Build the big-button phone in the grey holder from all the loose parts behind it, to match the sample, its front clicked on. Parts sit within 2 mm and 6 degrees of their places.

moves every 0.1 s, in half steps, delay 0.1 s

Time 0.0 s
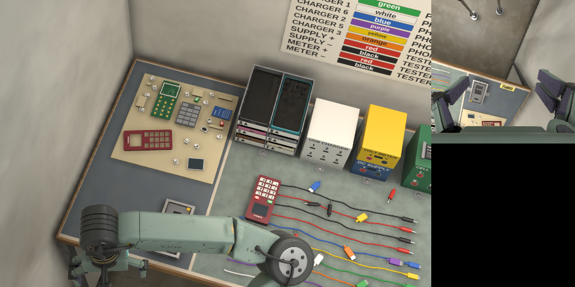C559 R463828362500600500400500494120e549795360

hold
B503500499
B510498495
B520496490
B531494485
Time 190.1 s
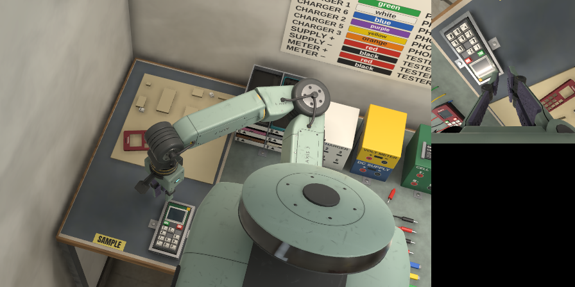C559 R488864430499600500434499575017e571813464

R483500568500586500500e509484496
R483500568500586500500e506486497
R482500569500588500500e500482496
R484500566502586501500e498480495
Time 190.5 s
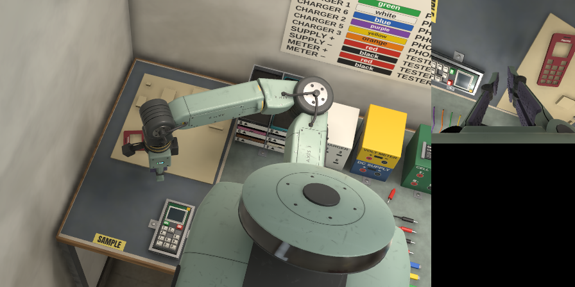C559 R484864444500600500492500600017e572809463

R484498566502586501500
R483500568500586500500
R483500568500586500500
R482500569502588501500
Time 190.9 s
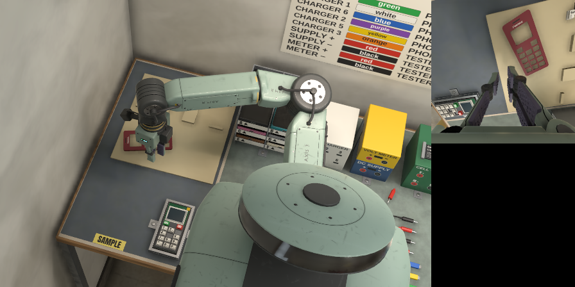C559 R480864458500600499551501586017e571805462

R483500568502588501500
R483500568500586500500
R483500568500588500500
R481500567502588501500e471514508
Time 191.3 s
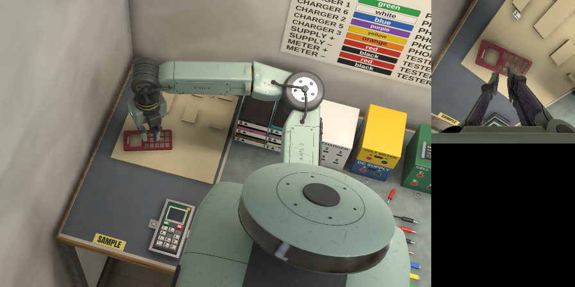C559 R476863473500600499593500538017e566802462

R482502569503584499500e469526511
R480508582501572498500e459524510
R477512587500554500500
R481520571502530501500
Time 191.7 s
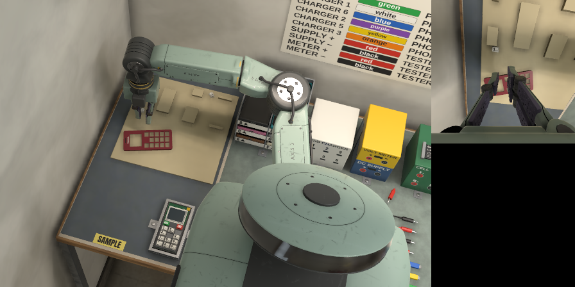C559 R471864489501600499598499483017e559805463

R487524552502512501500
R493518526
R497512510
hold
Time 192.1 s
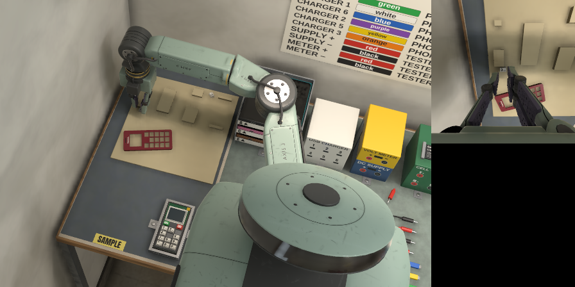C559 R469868498500600499596500473017e552809464

hold
hold
R500500500
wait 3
R501514498
R501526498
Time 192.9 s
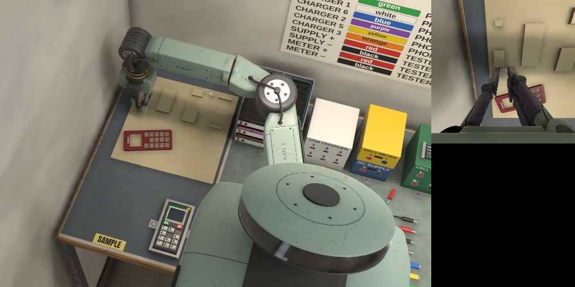C559 R469869498500600500596500474017e553809464

R500530500
R499522502
R500514500
hold
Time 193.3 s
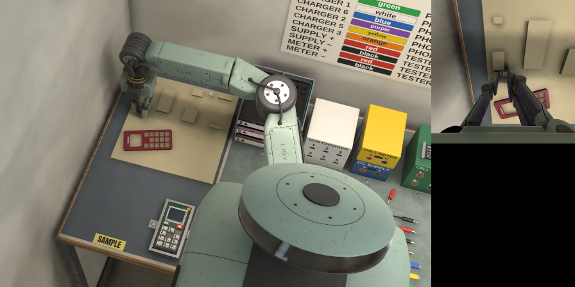C559 R469874498500600500596500474017e553812465

hold
R500500500500500500493
hold
hold
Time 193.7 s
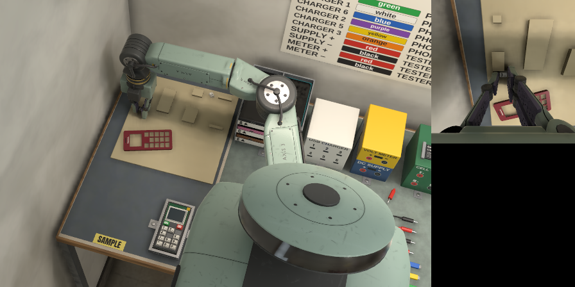C559 R469875498500600500596500474016e553812465

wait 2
R500500500500500500497
R500500500500500500497
R500500500500500500497
R500500500500500500497
R500500500500500500497
R500500500500500500497
R500500500500500500497
R500500500500500500497
R500500500500500500497
R500498500500500500497
R500488500500500500497
R502476496500500500497
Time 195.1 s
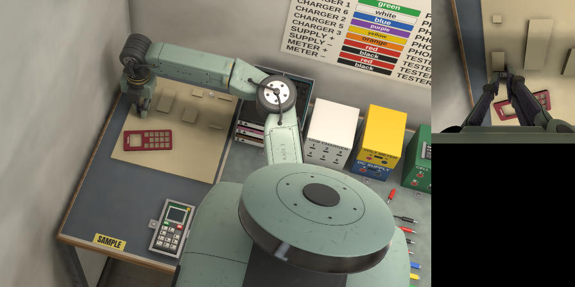C559 R469874498500600500596500474013e553812465

R507462479500500500497
R512452456500500500497
R519456429500500500497
R527472410500500500497
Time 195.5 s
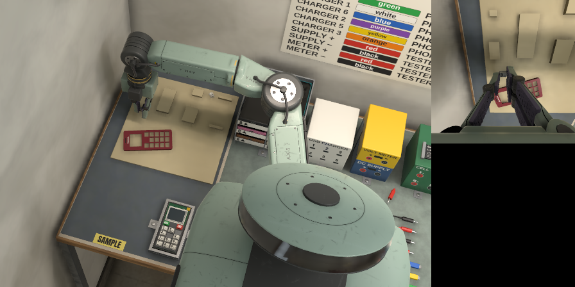C559 R471865489500600500596500474013e558805463

R528488399500500500506
R530496396498500499500e546496495
R530500396e539520502
R530500396
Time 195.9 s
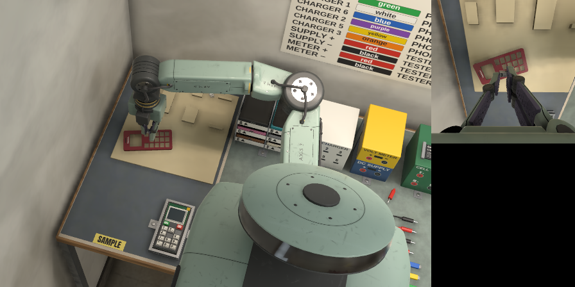C559 R477863471500600501596501474013e566802462

R530500396
R528500395
R528500395e517492493
R530502396e511522506
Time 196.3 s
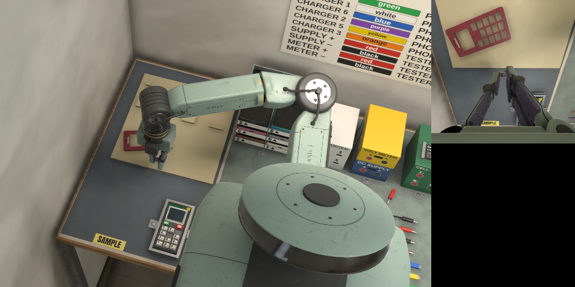C559 R483863449500600501596501474013e573802461

R530502396e505522507
R530500396498502499500e499504502
R527500397
R527504397
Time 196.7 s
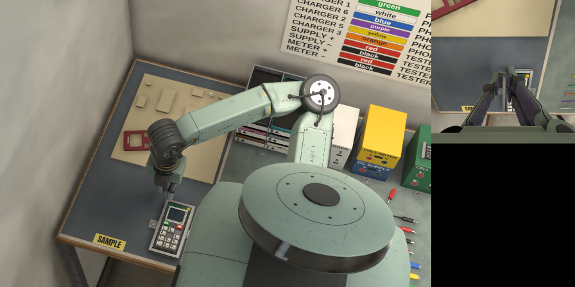C559 R490863428500600501596501473013e574803461

R529510398
R526516407
R516524434e473498504
R509530462
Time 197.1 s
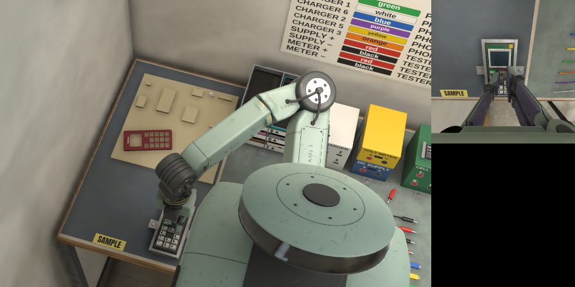C559 R496866408500600501596500473013e571798460

R503524486
R500512496
R500504500
hold
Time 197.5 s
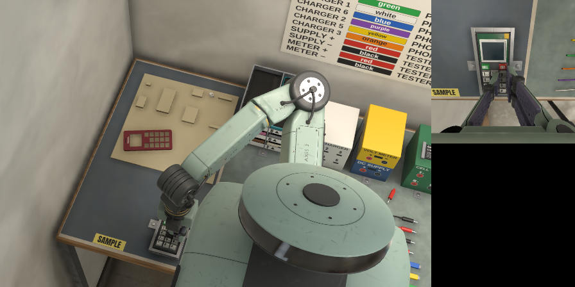C559 R497870405500600500596500473013e568799460

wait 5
R498500499501500498500
R498500499502500496500
hold
hold
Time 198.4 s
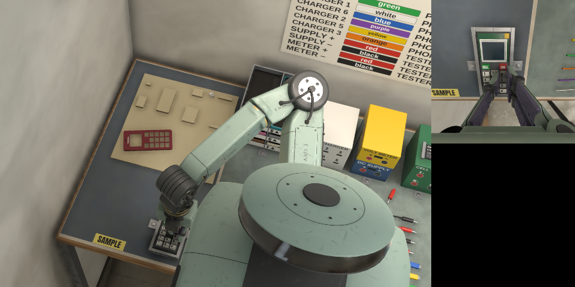C559 R497870405501600501596499473013e566799460

hold
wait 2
R500500500500500500510
R500500500500500500504
hold
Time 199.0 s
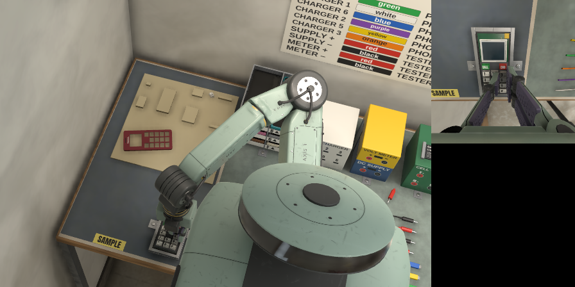C559 R497870405502600501596499473013e566799460

hold
hold
hold
R501488503
R502476510500500500517
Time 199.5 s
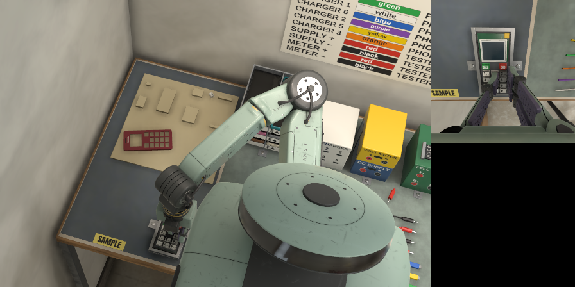C559 R497870405502600501596499473017e566799460

R509472539500498500500
R516474569498494499500
R522482595498484499500e580542499
R525490608500472500500e575554499
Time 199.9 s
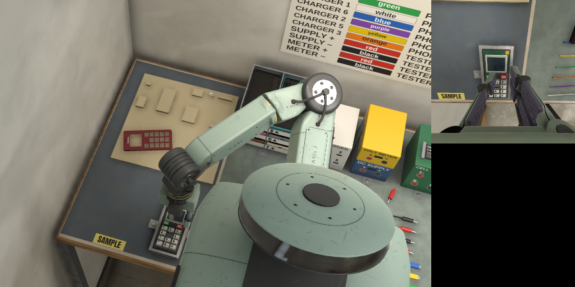C559 R499864415502600500597498476032e574800460

R527496613500464500500
R527500613500462500500
R526502610502462501500
R525502612502460501500
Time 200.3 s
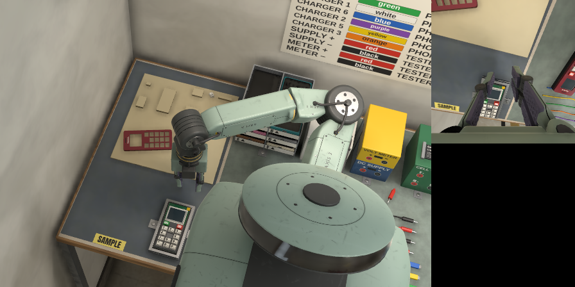C559 R504863439501600499600499501034e590811459

R526500615503460499500e533514488
R526500615503460499500e527500487
R527500613502462501500e519500490
R527500613502462501500e511512497
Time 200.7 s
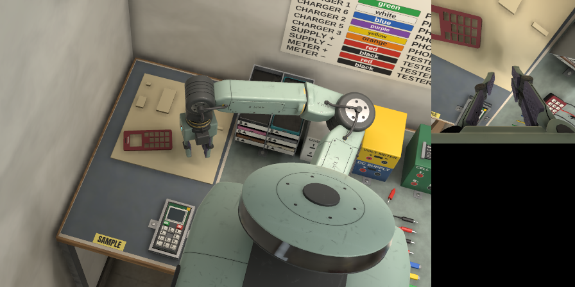C559 R509863462501600500596499529034e597815457

R527502613502460501500e501518503
R525502612502460501500e495510504
R527502613503460499500e489488503
R526502615503462499500e484482505
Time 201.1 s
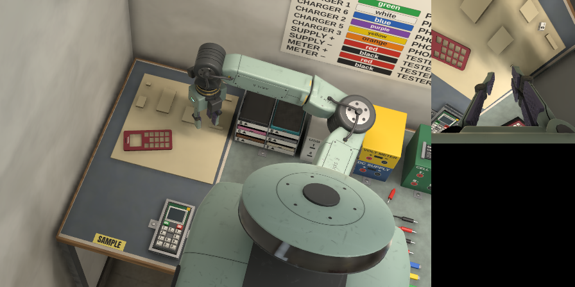C559 R514864486500600499584501555034e598818457

R525504612502472501500
R522510609502482501500
R518518586
R511524560
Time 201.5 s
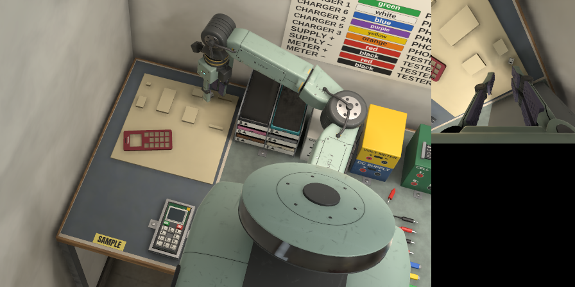C559 R519865509500600499573501569034e594817459

R504520531
R501514512
R498506504
hold
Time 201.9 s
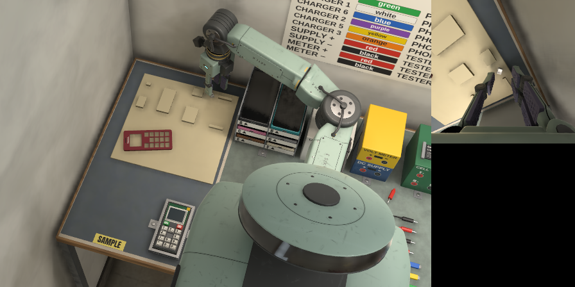C559 R520869515500600499573501569034e591819460

hold
R500500500
hold
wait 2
R500514500500498500500
